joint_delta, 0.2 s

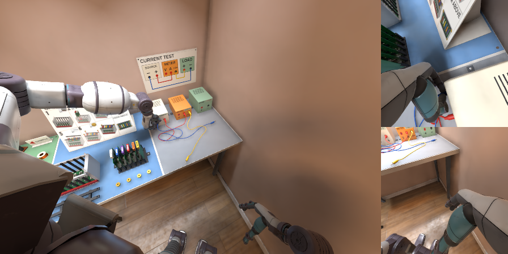R joints -30 13 10 134 40 -81 13, 230 -202 -21, -35 45 -82, 93 5 -37, 119, tips 21 -14 152, 30 130 154, 6 130 154. L joints 88 67 -113 101 -102 58 5, 601 436 50, 55 -33 -77, 63 -44 64, 0, tips 22 -46 132, 27 -69 135, 9 -55 79. Torso joints 569. Base. Head 19 49. Camera 98 23 724, 62 21 -76, 32 -95 0

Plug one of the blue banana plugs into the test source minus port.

R501500498499498499501500t500500500i500500500m500500500 L498495503480512498482500t507478487i505521486m500500501 B500500500
